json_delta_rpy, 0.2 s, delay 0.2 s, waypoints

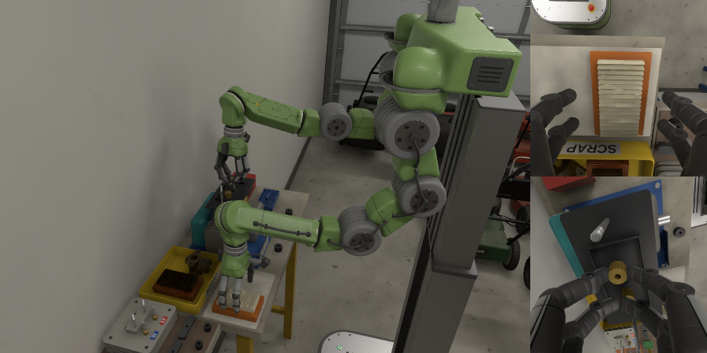R 555 -5 1091, 4 15 -99, -97 22 0, 12, tips 19 -15 146, 18 14 146, -18 6 143, -18 -5 143. L 439 287 924, 0 0 -100, 1 100 0, 95, tips 19 56 147, 18 -55 147, -18 -55 147, -18 55 147. Base. Camera 156 1040 1771, 23 -83 -51, -96 -27 0

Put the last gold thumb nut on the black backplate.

{"right": {"position": {"x": -1.9, "y": -0.5, "z": -10.0}, "rotation": {"roll": -0.1, "pitch": 0.1, "yaw": 0.6}, "grip": 0.00, "thumb": {"thumb_x": 0.0, "thumb_y": 17.6, "thumb_z": -7.8}, "index": {"index_x": 0.0, "index_y": -24.2, "index_z": -12.2}, "middle": {"middle_x": 0.0, "middle_y": -15.9, "middle_z": -8.5}, "ring": {"ring_x": 0.0, "ring_y": 15.6, "ring_z": -9.4}}, "left": {"position": {"x": -0.6, "y": -0.7, "z": 0.7}, "rotation": {"roll": -0.2, "pitch": 0.0, "yaw": -0.2}, "thumb": {"thumb_x": 0.0, "thumb_y": 0.2, "thumb_z": 0.0}, "index": {"index_x": 0.0, "index_y": -0.3, "index_z": 0.0}, "middle": {"middle_x": 0.0, "middle_y": -0.3, "middle_z": 0.0}, "ring": {"ring_x": 0.0, "ring_y": 0.3, "ring_z": 0.0}}, "base": {"forward": -0.2, "left": 0.3, "turn_left": 0.0}}
